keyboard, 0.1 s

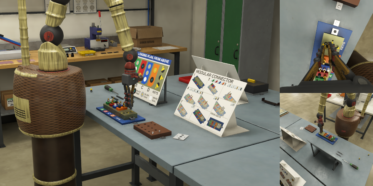R -55 639 2139, -1 100 0, -67 -1 -74, 11. Base. Camera 725, 0 26 97, 100 0 0

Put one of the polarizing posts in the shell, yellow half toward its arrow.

> a1 f1 w1 x10
